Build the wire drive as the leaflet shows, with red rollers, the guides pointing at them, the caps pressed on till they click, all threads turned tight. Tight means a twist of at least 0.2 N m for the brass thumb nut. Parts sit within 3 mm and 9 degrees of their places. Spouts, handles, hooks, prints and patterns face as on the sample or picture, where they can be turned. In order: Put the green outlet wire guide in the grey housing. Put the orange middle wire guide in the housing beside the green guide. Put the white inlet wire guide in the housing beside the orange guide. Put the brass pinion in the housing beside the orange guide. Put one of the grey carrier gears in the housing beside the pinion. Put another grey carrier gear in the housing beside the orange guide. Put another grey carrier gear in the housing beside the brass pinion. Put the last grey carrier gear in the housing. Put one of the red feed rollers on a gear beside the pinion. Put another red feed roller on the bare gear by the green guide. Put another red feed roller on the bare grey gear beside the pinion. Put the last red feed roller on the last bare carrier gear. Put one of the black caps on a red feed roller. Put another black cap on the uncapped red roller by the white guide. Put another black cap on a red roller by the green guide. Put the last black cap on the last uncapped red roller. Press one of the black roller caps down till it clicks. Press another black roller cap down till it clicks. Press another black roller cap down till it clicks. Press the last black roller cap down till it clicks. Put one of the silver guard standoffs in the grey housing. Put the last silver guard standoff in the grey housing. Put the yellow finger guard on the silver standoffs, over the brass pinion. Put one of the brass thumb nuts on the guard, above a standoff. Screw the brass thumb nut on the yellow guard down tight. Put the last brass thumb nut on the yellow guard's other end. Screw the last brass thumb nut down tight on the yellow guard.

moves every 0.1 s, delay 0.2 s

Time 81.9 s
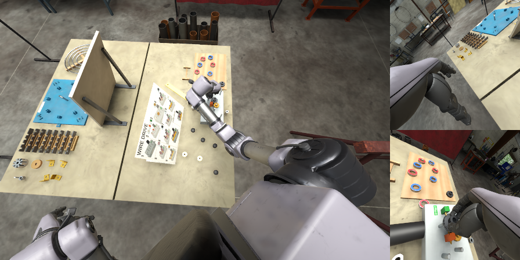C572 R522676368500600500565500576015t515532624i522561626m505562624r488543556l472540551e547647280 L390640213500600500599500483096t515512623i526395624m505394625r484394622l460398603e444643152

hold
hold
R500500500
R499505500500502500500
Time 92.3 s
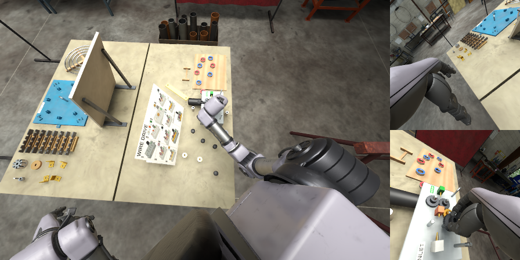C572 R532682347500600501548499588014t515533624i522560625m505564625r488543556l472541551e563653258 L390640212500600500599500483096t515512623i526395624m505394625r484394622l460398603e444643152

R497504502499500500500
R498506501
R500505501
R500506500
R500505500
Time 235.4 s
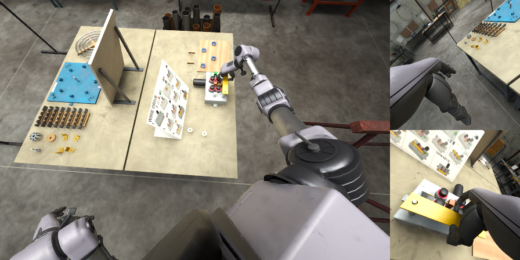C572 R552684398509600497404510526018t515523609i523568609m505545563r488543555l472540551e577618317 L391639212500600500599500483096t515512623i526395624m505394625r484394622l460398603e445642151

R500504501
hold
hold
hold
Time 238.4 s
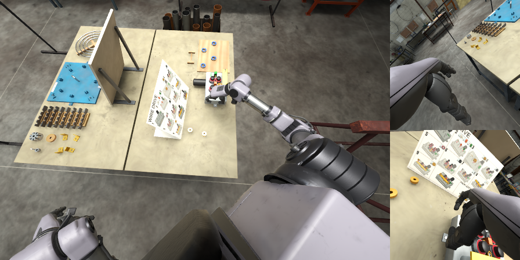C572 R531683355500600500403500525026t515518609i523574610m505544574r489540566l473538559e606630288 L390639212500600500599500483096t515512623i526395624m505394625r484394622l460398603e445642151

hold
hold
B498494499
B494487498
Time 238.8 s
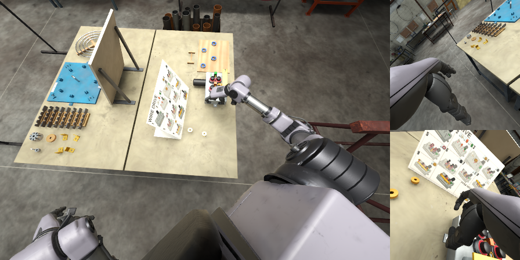C572 R532683355500600500403500525026t515518609i523574610m505544574r489540566l473538559e606630288 L391639212500600500599500483096t515512623i526395624m505394625r484394622l460398603e445642151

B492484498
hold
hold
hold
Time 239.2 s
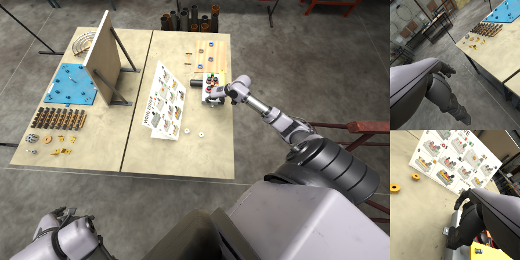C572 R532682356501600500403501526026t515518609i523574610m505544574r489540566l473538559e605630288 L390639214501600500598499482096t515512623i526395624m505394625r484394622l460398603e443641153

hold
hold
hold
hold
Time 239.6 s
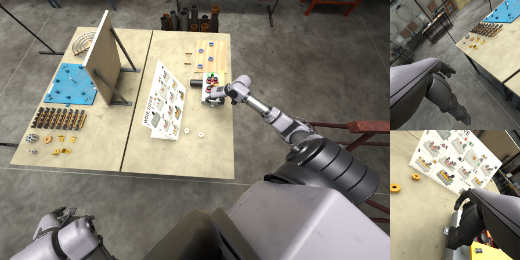C572 R531682355501600500403500526026t515518609i523574610m505544574r489540566l473538559e605630288 L388639213500600500598500482096t515512623i526395624m505394625r484394622l460398603e443641152

Ri500502502m500500501
Rt500496507i500508510m500501512
Rt500486514i501519515m500514535
Rt500475513i502524511m500537546
Rt501477506i502518504m500557535
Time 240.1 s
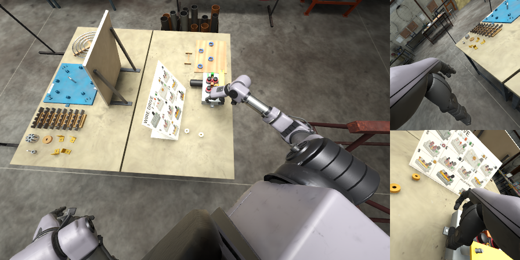C572 R530682355500600500403500526032t515515614i524581618m505543583r489540566l473538559e605630288 L388639213500600500598500482096t515512623i526395624m505394625r484394622l460398603e443641152

Rm500546515
Rt500494499i500505499m500527501
Rt500497499m500510499
Rt500498500
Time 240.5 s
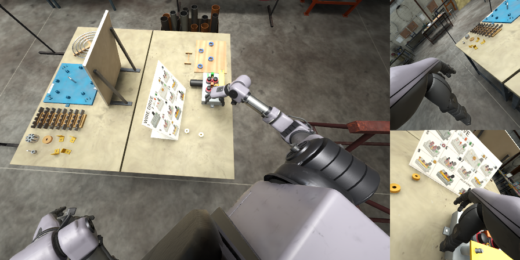C572 R530682355500600500403500526096t515490623i526603625m505600626r489540566l473538559e605630288 L388639213500600500598500482096t515512623i526395624m505394625r484394622l460398603e443641152

hold
hold
R496501491t500509501i499493501m500496500
R491503481t500512501i499490501m500493500
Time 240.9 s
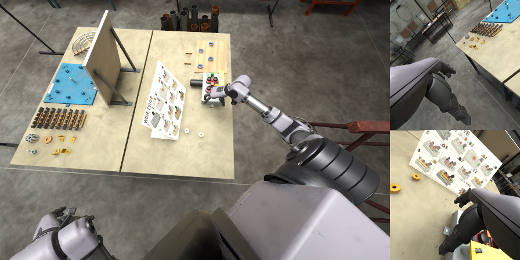C572 R530682355500600500403500526096t515488623i526606624m505606625r489540566l473538559e605630288 L388639213500600500598500482096t515512623i526395624m505394625r484394622l460398603e443641152

R485505468t500511501i499488501m500490500
R481507460t500509500i499490500m500490500
R478509453500499500500t500510500i499490500m500490500
R478511451t500511500i499490500m500490500
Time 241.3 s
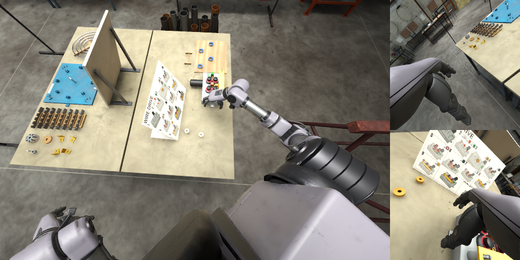C572 R526684346501600500403500526081t515500624i525593626m505597625r489540566l473538559e602636278 L388639213500600500598500482096t515512623i526395624m505394625r484394622l460398603e443641153

R478512451t500511500i499490500m500489500
R478515452t500511500i499490500m500489500
R479518457500499500500t500503500i500495500m500489500
R482521463t500502500i500496500m500495500
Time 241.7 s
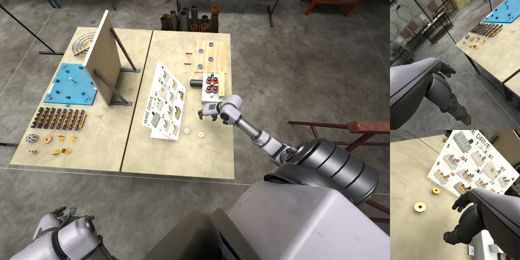C572 R517689326500600500403500525054t515513624i524580626m505584625r489540566l473538559e590647257 L388639213500600500598500482096t515512623i526395624m505394625r484394622l460398603e443641153

R488521475t500499500i500499500m500500499
R494517487t500505500i500496500m500499500r500500499l500500499
R498510495t499500500i500499500r500500501l500500501
Rt500501500m500500501l500500501
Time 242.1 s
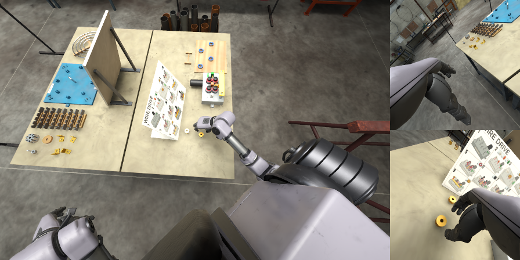C572 R510697312500600500403500525045t515516624i523576626m505577625r489540566l473538559e579650241 L388639213500600500598500482096t515512623i526395624m505394625r484394622l460398603e443641153

Rt500501500i500501500m500499500r500500501
Rt500501500
R500501500
R499507497499500501500
R499513494
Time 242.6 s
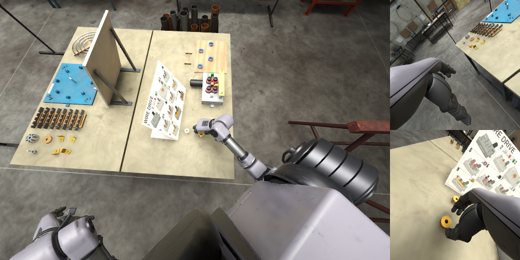C572 R510699311500600500403500524042t515518624i523575626m505576625r489540566l473538560e578650241 L388639213500600500598500482096t515512623i526395624m505394625r484394622l460398603e443641152

R500516495
R500515498
R500511500
R499507500
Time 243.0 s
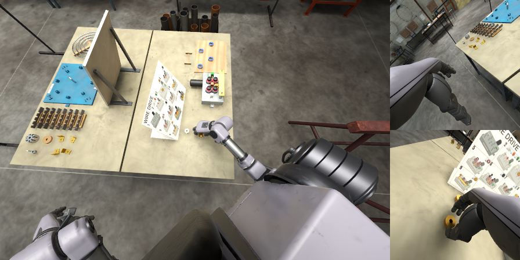C572 R510704309500600499403500524042t515518624i523575626m505575625r489540566l473538560e578650239 L388639213500600500598500482096t515512623i526395624m505394625r484394622l460398603e443641152

hold
hold
hold
Rt500502500i500498500m500499500
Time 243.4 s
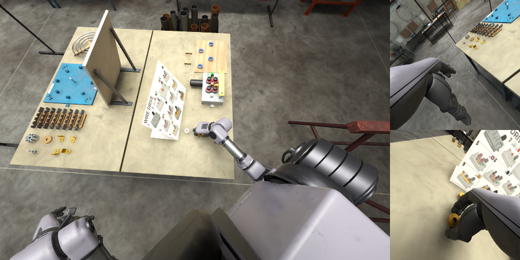C572 R509707310500600499403500524042t515518624i523575626m505575625r489540566l473538560e577650239 L388639213500600500598500482096t515512623i526395624m505394625r484394622l460398603e443641152

Rt500505500i499494500m500495500
hold
Rt500505500i499494500m500495500
Rt500504500i499494500m500495500
Rt500504500i499494500m500495500
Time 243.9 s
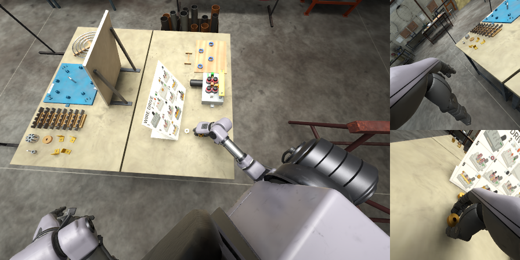C572 R509707309500600500403500524032t515523624i522569626m505571625r489540566l473538560e577650239 L388639213500600500598500482096t515512623i526395624m505394625r484394622l460398603e443641152

Rt500501500i500499500m500495500
Rt500500499m500495500
Rt501514497i499492498m500495498r500500498l500500499
Rt502527492i499485496m500491496r500500497l500500497
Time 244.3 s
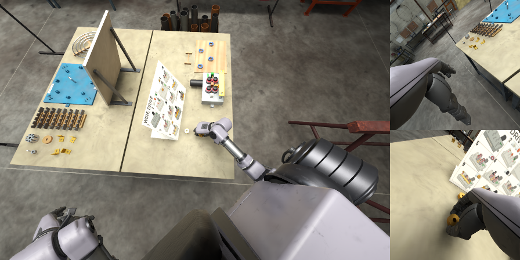C572 R509706310500600500403500524027t515524625i522566626m505566626r489540566l473538560e577650239 L388639213500600500598500482096t515512623i526395624m505394625r484394622l460398603e443641152

R501499501t502527491m500490495r500500497
R501490501i499486495m500489495r500500497l500500498
R501479503500499500500t504525492i499485495m500488495r500500497l500500498
R505469510r500500497l500500498
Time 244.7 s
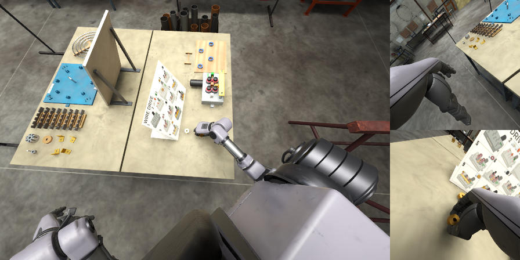C572 R510706310500600499403500525023t514527624i522564626m505566625r489540563l473538557e578650239 L388639213500600500598500482096t515512623i526395624m505394625r484394622l460398603e443641152

R510462519500499500500t504527491i499485495r500500497l500500498
R516460529500499500500t504530489i499483494m500486494r500501497l500500498
R519464536500498500500t505533487i498481493m500485493r500501497l500501498
R521468542t505535486i498480493m500484493l500501498
